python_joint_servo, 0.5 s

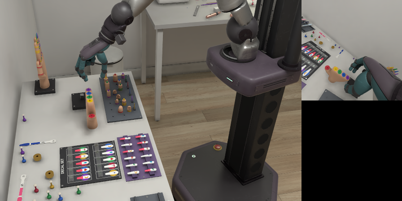R joints 25 29 20 98 -32 20 28, 616 -85 964, 0 0 -100, 98 -21 0, 43, tips 15 17 124, 23 75 125, 6 75 125, -10 40 66, -21 39 60. Torso joints 653. Base. Camera 923 955 1629, -37 -72 -58, -89 45 1
arm.servo_j([0.441, 0.509, 0.350, 1.710, -0.560, 0.344, 0.494])
arm.gripper.move(0.043)
arm.move_thumb(0.015, 0.017, 0.124)
arm.move_index(0.023, 0.075, 0.125)
arm.move_middle(0.006, 0.075, 0.125)
arm.move_ring(-0.010, 0.040, 0.066)
arm.move_little(-0.021, 0.039, 0.060)
torso.move(0.653)
base.move(0.000, 0.000, 0.000)

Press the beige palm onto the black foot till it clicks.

arm.servo_j([0.257, 0.613, 0.177, 1.649, -0.637, 0.296, 0.678])
arm.gripper.move(0.040)
arm.move_thumb(0.015, 0.019, 0.125)
arm.move_middle(0.006, 0.074, 0.125)
arm.move_little(-0.021, 0.039, 0.059)
